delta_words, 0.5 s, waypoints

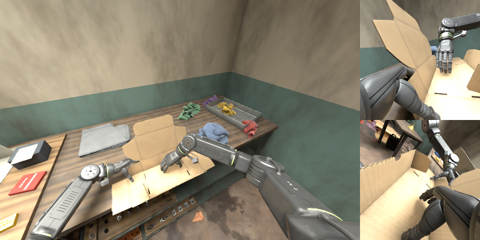R -41 589 369, -4 100 9, -94 0 -34, 81, tips 16 -7 103, 18 85 105, 5 90 105, -11 90 102, -24 88 86. L -223 584 352, 62 78 3, -42 36 -83, 81, tips 18 10 104, 18 -80 106, 3 -90 105, -10 -90 102, -24 -88 86. Base. Head -13 36. Camera 1412, 0 59 81, 100 0 0

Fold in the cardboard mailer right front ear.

R right 64 up 85 away 11 tipnear 7 cw 14 tipleft 5t497497500i499504499m499499500r500500500l500500500 L right 5 down 10 near 3 tipaway 2 cw 2 tipright 1t482507495i500498500m500500499r500500500l500500500 B500500500
